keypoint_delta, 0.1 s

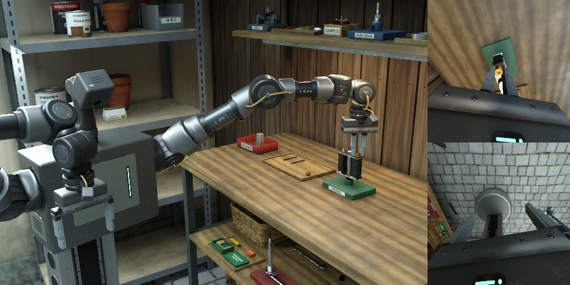R -317 523 973, 0 100 0, -76 0 -65, 110. L 466 525 1485, 0 100 0, -100 0 3, 16. Base. Camera 679, -1 30 95, 100 4 0

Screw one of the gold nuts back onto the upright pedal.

R500500500 L499500499492501475510501526 B500500500
